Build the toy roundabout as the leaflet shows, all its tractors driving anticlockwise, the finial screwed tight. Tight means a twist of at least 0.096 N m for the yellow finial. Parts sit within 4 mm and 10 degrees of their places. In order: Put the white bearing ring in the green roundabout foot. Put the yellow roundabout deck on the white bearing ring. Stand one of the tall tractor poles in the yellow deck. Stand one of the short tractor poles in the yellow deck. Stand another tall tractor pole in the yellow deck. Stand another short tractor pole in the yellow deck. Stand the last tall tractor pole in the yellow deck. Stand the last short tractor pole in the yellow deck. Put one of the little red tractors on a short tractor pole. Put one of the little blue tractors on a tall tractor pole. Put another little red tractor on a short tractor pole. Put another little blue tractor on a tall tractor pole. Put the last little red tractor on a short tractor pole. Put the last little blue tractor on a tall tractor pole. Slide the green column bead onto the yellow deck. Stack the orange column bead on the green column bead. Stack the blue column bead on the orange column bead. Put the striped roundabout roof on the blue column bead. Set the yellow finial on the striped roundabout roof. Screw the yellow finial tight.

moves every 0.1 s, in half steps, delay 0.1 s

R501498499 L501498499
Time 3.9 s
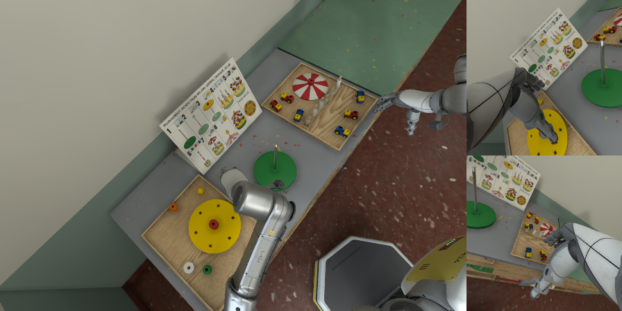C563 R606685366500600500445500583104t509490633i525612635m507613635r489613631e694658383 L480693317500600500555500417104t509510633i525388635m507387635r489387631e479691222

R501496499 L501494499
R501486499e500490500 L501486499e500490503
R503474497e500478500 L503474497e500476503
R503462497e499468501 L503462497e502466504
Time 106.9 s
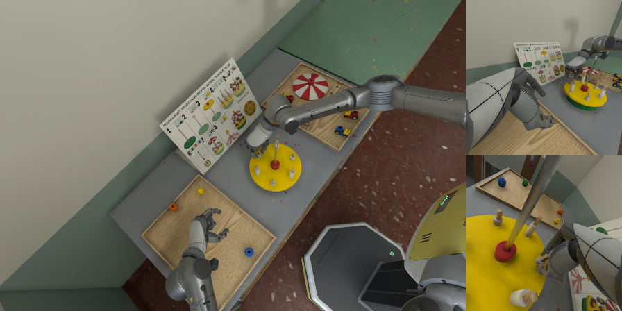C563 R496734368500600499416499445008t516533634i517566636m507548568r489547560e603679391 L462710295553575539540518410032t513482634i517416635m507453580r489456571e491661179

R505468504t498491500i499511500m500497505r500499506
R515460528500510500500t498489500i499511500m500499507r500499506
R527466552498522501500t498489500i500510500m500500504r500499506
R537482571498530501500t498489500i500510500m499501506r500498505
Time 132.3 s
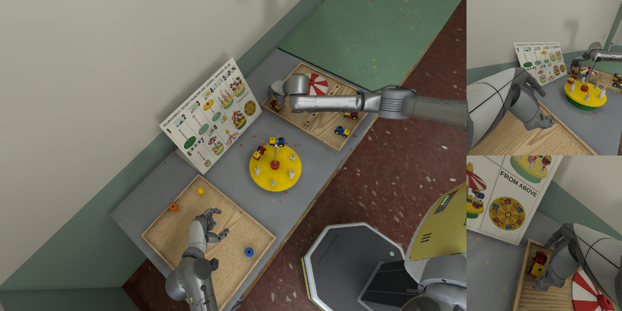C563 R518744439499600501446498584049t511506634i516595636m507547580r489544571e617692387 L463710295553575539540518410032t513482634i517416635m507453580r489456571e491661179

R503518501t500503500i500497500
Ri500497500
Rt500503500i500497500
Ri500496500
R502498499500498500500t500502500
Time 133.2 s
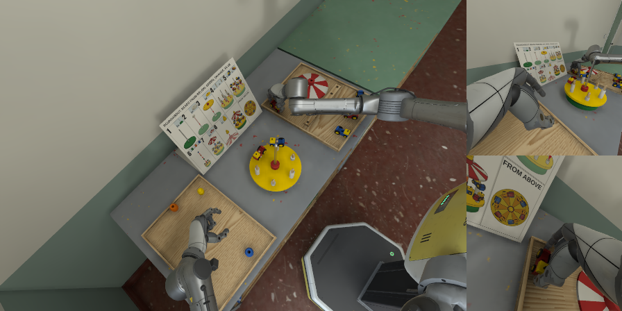C563 R518747439499600501445498584040t512511634i516587636m507547580r489544571e617692386 L462710295553575539540518410032t513482634i517416635m507453580r489456571e491661179

Ri500495500
Ri500494500
R504496500i501496499
R504482500t500507499i501492498m500500498r500500498
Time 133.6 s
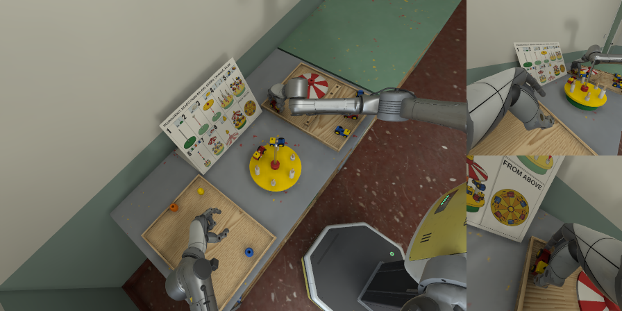C563 R518747439499600501445498584037t512511634i516582636m507547580r489544571e617693387 L462710295553575539540518410032t513482634i517416635m507453580r489456571e491661179

R502464496t501514499i502488498m500500496r500500497
R494438483500498500500t501515499i501488498r500500497
R485422464500494500500t501516499i501486498m500500496r500500497e496480516
R475422443500488500500t501515499m500500497r500500497
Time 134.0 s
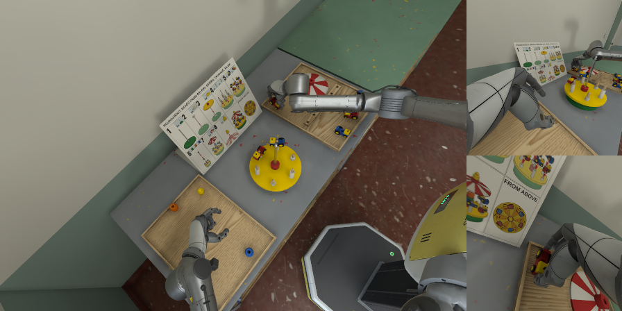C563 R517737436499600501445498583036t512512634i517581635m507547576r489544568e618691388 L463710295553575539540518410032t513482634i517416635m507453580r489456571e491661179

R469434425500484500500t501515499m500500497r500500497
R461448414500482500500t501515499m500500497r500501497
R458458408499482498500t501515498m500500497r500501497
R458466404499482498500t501515498m500500497r500501497
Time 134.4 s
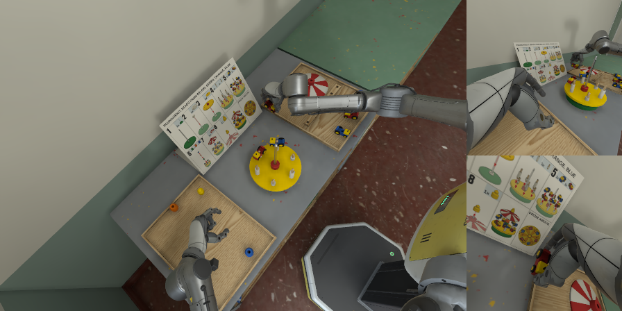C563 R509724418498600502434497575035t512512634i516581635m507547572r489545564e614690388 L463710295553575539540518410032t513482634i517416635m507453580r489456571e491661179

R458470404497480499500t501515498m500500497r500501497e464494487
R459470406498480501500t501515499m500501497
R460468407500480500500t501515499r500501499
R461470405499482498500t501515499m500501499r500501499
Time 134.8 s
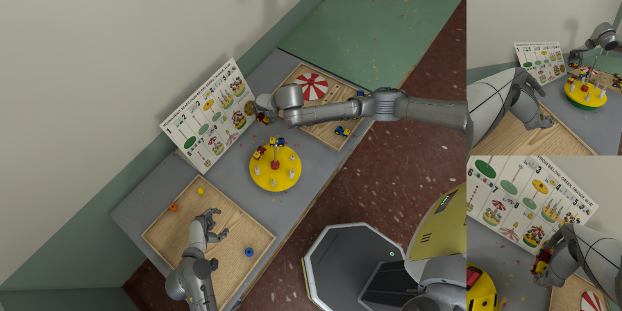C563 R499718397498600502424498565036t512512634i516581635m507548568r489546561e606689384 L463710295553575539540518410032t513482634i517416635m507453580r489456571e491661179

R458468404498482501500t501515499m500501499
R458470404498480501500t501515499
R459470406500480500500t501515499e449484477
R465470404500480500500t501515499e451484478
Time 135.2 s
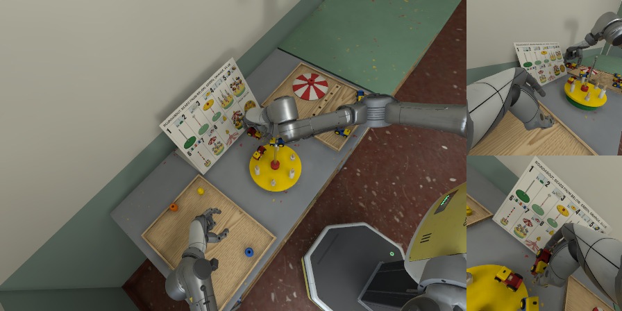C563 R490711376498600502416498554036t512512634i516581635m507549567r489546560e596688379 L462710295553575539540518410032t513482634i517416635m507453580r489456571e491661179

R471470403498480501500t501515499e456488473
R486472401498478501500t501515499e466494474
R506474398498476501500t501515499
R536482405499476498500t501515498
